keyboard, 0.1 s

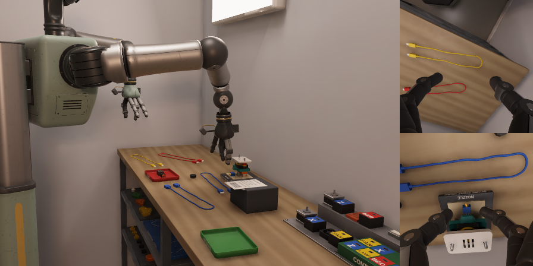R 104 340 1444, 6 100 2, -26 -1 97, 39, tips 0 -29 145, 23 103 129, 0 28 146, -23 102 130. L -324 220 1785, 0 100 0, -65 0 76, 70, tips 0 44 145, 23 -102 129, 0 -43 147, -23 -103 129. Base. Camera 431, 0 16 99, 100 -2 0

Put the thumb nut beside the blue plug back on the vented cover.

R> d3 r13 s6 e2 j1
